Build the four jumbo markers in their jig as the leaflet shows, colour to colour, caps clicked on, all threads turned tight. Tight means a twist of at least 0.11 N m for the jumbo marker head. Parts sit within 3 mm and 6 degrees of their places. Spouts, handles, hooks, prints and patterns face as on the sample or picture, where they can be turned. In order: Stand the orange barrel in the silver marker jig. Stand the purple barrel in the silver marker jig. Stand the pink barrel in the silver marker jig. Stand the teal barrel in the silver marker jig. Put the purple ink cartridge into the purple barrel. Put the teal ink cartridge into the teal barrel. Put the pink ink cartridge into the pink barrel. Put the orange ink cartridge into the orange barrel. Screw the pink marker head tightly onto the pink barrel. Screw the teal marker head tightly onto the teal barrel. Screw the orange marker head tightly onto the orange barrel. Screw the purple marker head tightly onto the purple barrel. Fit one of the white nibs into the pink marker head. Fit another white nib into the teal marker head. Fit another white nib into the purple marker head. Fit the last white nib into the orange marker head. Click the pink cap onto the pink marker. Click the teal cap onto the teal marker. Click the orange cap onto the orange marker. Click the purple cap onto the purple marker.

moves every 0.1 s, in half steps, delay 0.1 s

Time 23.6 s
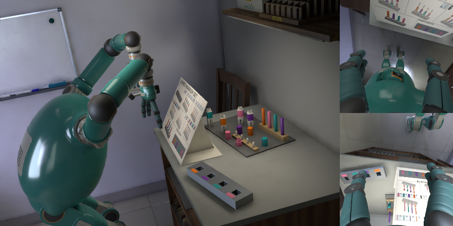C522 R462651600499600500458499591126t500425646i512574647m488574647e431608534 L445640674500600500542500409126t500575645i512426647m488426647e410600736

hold
R500494500e512506497 L500494500e506504500
R498480498e528510494 L498480498e514504501
R498464498500500498500e531498491 L498464498500500498500e514494499
R500452500e520478496 L498450498e512480495
R498444500502500498500e504460500 L498444500e507474491
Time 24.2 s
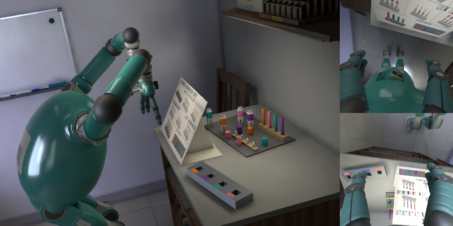C522 R462645600500600500457500590126t500425646i512574647m488574647e435609533 L445634674502600500542499409126t500575645i512426647m488426647e412600736

R498448500e494450500 L498450500502500500500e503470492
R498454500e488444499 L498454498e499466492
R500456500e484438501 L498456498e496466494
R500458500e480434502 L500460500e494466495
R500464502e476430504 L502464502e494468495
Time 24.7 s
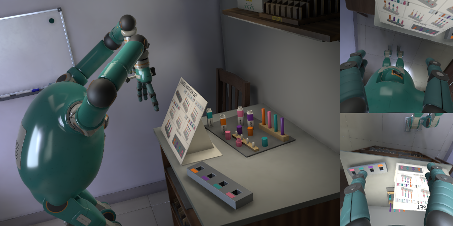C522 R462632600501600501458499591126t500425646i512574647m488574647e433595533 L445620674502600501542500409126t500575645i512426647m488426647e412591734

R502474502498500502500e476428506 L504476502498500500500e492474497
R504492502e489454507 L506494502498500502500e500496500
R504504504500500502500e500486504 L506506502
R504506502e506506502 L504508502500500502500
hold
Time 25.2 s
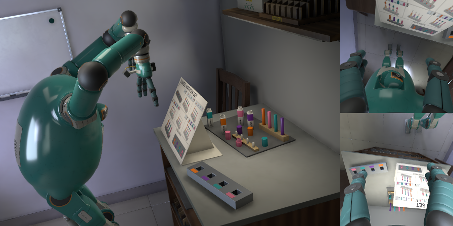C522 R462628600499600500458499591126t500425646i512574647m488574647e429581534 L446617674500600500543500410126t500575645i512426647m488426647e412587733

hold
hold
B501498497
B504495490
B507490482
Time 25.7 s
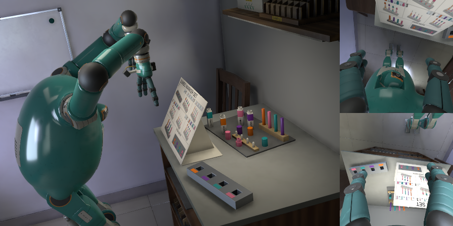C522 R462628600499600500458499591126t500425646i512574647m488574647e429582534 L446616674501600500542500409126t500575645i512426647m488426647e412587733

B510485473
B513480464
B515476456
B517472450
B520469444
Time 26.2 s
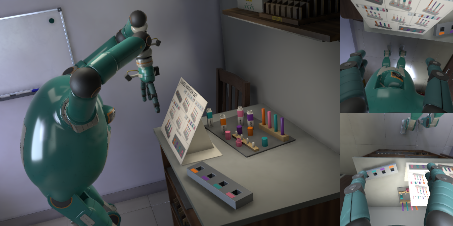C522 R466628580499600501470499595126t500425646i512574647m488574647e426582521 L460616656501600500530500405126t500575645i512426647m488426647e431587721

B521466440
B522463435
B523462432
B524461430
B524461430
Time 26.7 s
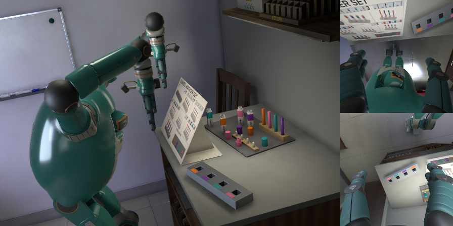C522 R468628543500600501493499600126t500425646i512574647m488574647e415582496 L479616618501600500507500400126t500575645i512426647m488426647e465587689

B524461430
B523462433
B522463436
B520466440
B519469445
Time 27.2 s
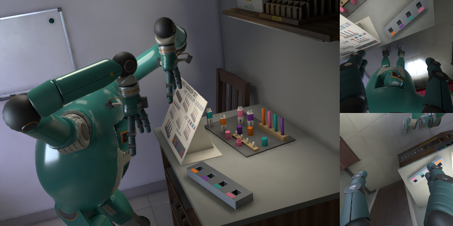C522 R459628504500600501519499598126t500425646i512574647m488574647e396582472 L489616574500600500482500402126t500575645i512426647m488426647e493587646

B517473450
B515477457
B512481465
B510485474
B507490482
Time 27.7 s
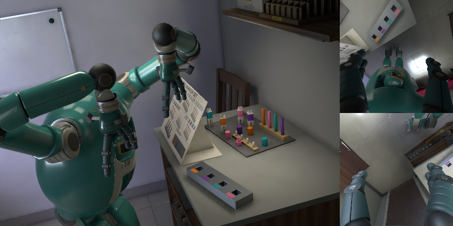C522 R448628481500600501534499594126t500425646i512574647m488574647e379582458 L489616545501600500466500406126t500575645i512426647m488426647e506587612

B503495491
hold
hold
hold
hold
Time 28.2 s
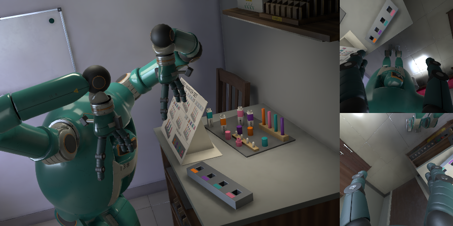C522 R446628478500600501537499593126t500425646i512574647m488574647e375582456 L488616541501600500464500407126t500575645i512426647m488426647e507587606

hold
E509502
E531506
E563512
E596518
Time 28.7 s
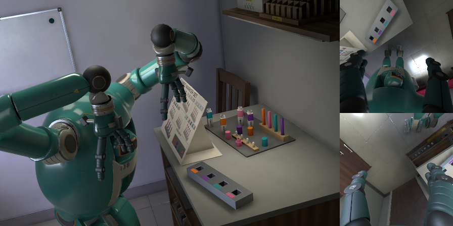C522 R446628478500600501537499593126t500425646i512574647m488574647e375582456 L488616541501600500464500407126t500575645i512426647m488426647e507587606

E624523
E641526
E645527
E636525
E615521
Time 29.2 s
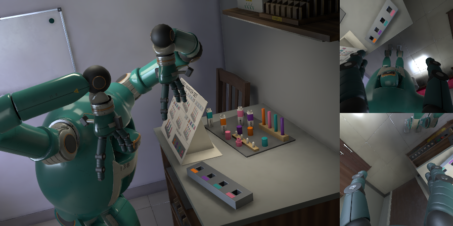C522 R446628478500600501537499593126t500425646i512574647m488574647e375582456 L488616541501600500464500407126t500575645i512426647m488426647e507587606

E584515
hold
hold
hold
hold
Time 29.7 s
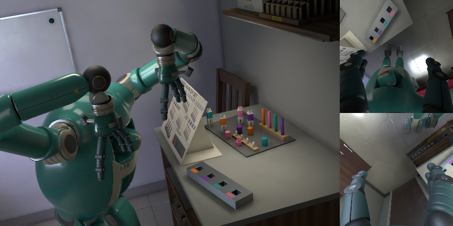C522 R446628478500600501537499593126t500425646i512574647m488574647e375582456 L488616541501600500464500407126t500575645i512426647m488426647e507587606

hold
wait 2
L508492510500506500500e499488512
L518484522500512500500e495476532
L532486542500518500500e497468561
L546498561500526500500e500472582
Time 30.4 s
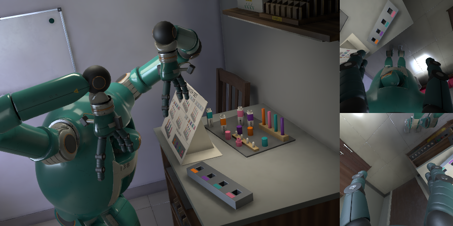C522 R446628478500600501537499593126t500425646i512574647m488574647e375582456 L491614544501600500458500409126t500575645i512426647m488426647e507585609

L559506575500530500500e500478594
L564510580500534500500e499488596
L565516584500536500500e502504593
L563518584500536500500
L564520582500536500500
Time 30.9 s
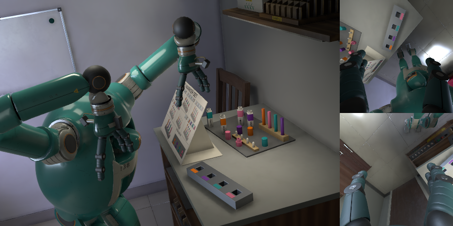C522 R446628478500600501537499593126t500425646i512574647m488574647e375582456 L506617565501600499433500426126t500575645i512426647m488426647e507580633

L566520582500536500500e504534573
L566520582500534500500e490516574
L563520584502536500500e486516571
L564516582500536498500e488522563
L566522582500536500500e489528559
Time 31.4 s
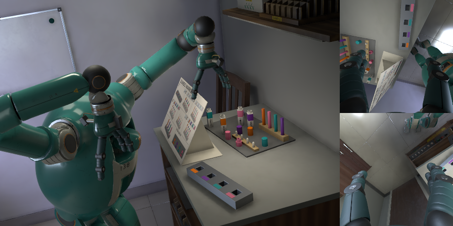C522 R446628478500600501537499593126t500425646i512574647m488574647e375582456 L523622587500600499413500452126t500575645i512426647m488426647e507587653

L564520582500536500500
L564518582500536498500
L564522582500536498500
L566522582500536498500
L564524580502536500500
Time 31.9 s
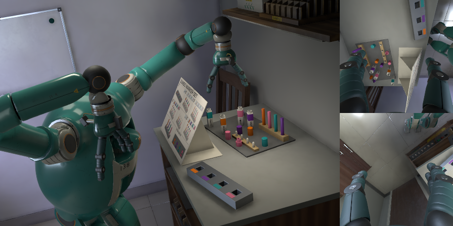C522 R446628478500600501537499593126t500425646i512574647m488574647e375582456 L541628609500600499402500482126t500575645i512426647m488426647e504595667

L559526577502534500500
L549528564500528498500e489508520
L538526549500522498500
L524520530500516498500
L513516515500510498500
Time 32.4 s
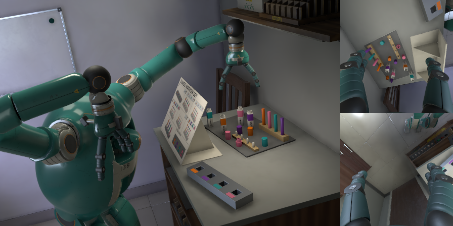C522 R446628478500600501537499593126t500425646i512574647m488574647e376582456 L554635627500600500400500508126t500575645i512426647m488426647e501599673

L505512505500506500500
L502508502
hold
L500502500
hold
hold
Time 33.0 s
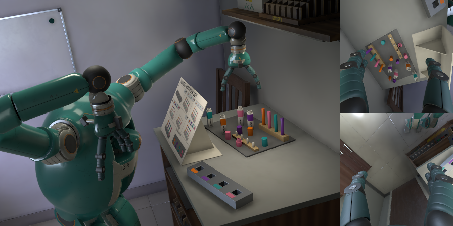C522 R446628478500600501537499593126t500425646i512574647m488574647e375582456 L555637628500600500401500512126t500575645i512426647m488426647e501600674

hold
L496496509500492500500t500492500i500509500m500509500
L491494523500480500500t500488500i500512500m500512500
L488504534500470500500t500489500i500511500m500511500
L485520538500464500500t500491500i500511500m500511500
L485528540500462500500t500493500i500511500m500511500
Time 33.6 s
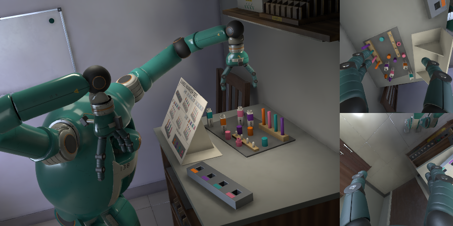C522 R446628478500600501537499593126t500425646i512574647m488574647e375582456 L553637632500600500400500499110t500564646i512437647m488437647e499600677

L485530540500462500500t500494500i500511500m500511500
L485532540500462500500t500494500i500511500m500511500
L485532540500462500500t500494500i500511500m500511500
L485532540500462500500t500493500i500511500m500511500
L485532538500462500500t500492500i500511500m500511500
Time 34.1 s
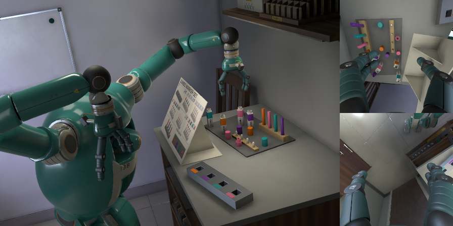C522 R446628478500600501537499593126t500425646i512574647m488574647e375582456 L549645643500600500407500464084t500554646i512454647m488454647e491602686

L485534538500462500500t500491500i500512500m500512500
L485534538500462500500t500491500i500506500m500506500
L485532538500462500500t500491500i500505500m500505500
L485534538500462502500t500491500i500504500m500504500
L486534536500464502500i500501500m500501500
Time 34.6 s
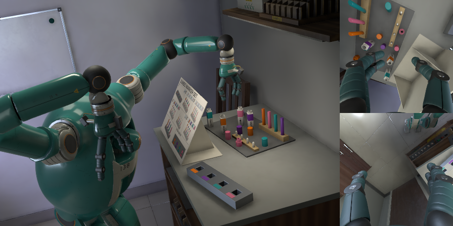C522 R446628478500600501537499593126t500425646i512574647m488574647e375582456 L545654653501600500425500433058t500542646i512466647m488466647e483603693

L486534536500462500500t500488498i500511498m500511498
L486534536500462500500t500496499i500502499m500502499
L485534538500462500500t500491498i500507499m500507499
L486536536500462500500t500500501i500496501m500497501
L486536536500462500500t500501501
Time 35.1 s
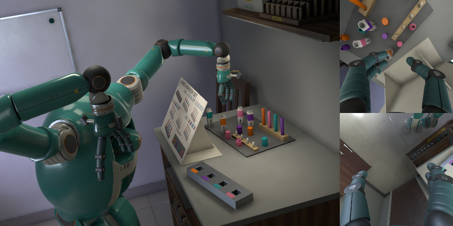C522 R446628478500600501537499593126t500425646i512574647m488574647e375582456 L541663663500600500453500412040t500530645i512473646m488473646e476603697

L486536534500462500500
L488536534500462500500m500498500
L489538532500462500500
L490540528500464500500
L492534517500474500500
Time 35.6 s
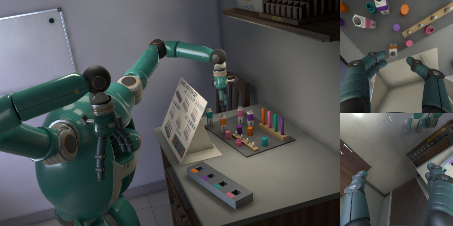C522 R446628478500600501537499593126t500425646i512574647m488574647e375582456 L538673672500600500487500401044t500531646i512470647m488471647e470602699

L496526509500484500500
L499516504500492500500
L500510500
hold
L500502500
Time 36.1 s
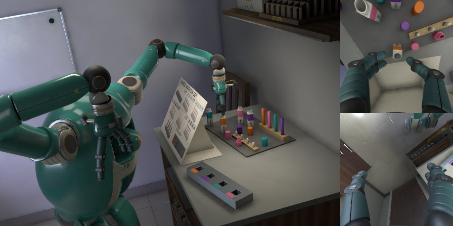C522 R446628478500600501537499593126t500425646i512574647m488574647e375582456 L536680675500600500502500400044t500531646i512470647m488470647e470602700

hold
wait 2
L498510498500502500500t500496499i500503499m500503499
L497522495t500488497i500509498m500509498
L497534497502502500500t500495499i500504499m500504499
L498540500t500488497i500510498m500510498
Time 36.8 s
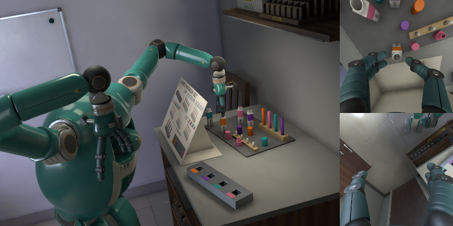C522 R446628478500600501537499593126t500425646i512574647m488574647e375582456 L536682674500600500500500400037t500527645i512473646m488473646e470602700

L500534498500502500500t500505501i500498501m500497501
L500524500
L500514500t500508502i500495501
L500508500
L500504500
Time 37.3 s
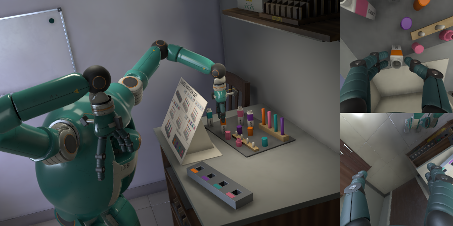C522 R446628478500600501537499593126t500425646i512574647m488574647e375582456 L536690674500600500499500400036t500527645i512474646m488474646e472604699

L500502500
hold
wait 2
Lt500495500i500504500m500504500
hold
Lt500495500i500504500m500504500
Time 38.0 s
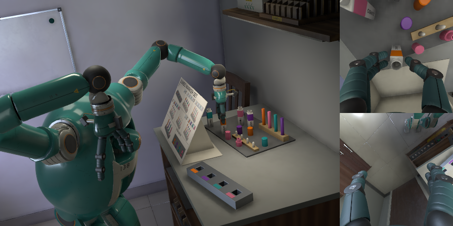C522 R446628478500600501537499593126t500425646i512574647m488574647e375582456 L536690674500600500499500400034t500526645i512475646m488475646e473604699

Lt500495500i500504500m500504500
Lt500496500i500504500m500504500
Lt500496499i500502500m500502500
Lt500485494i500511496m500511496
Lt500475488i500519493m500519493
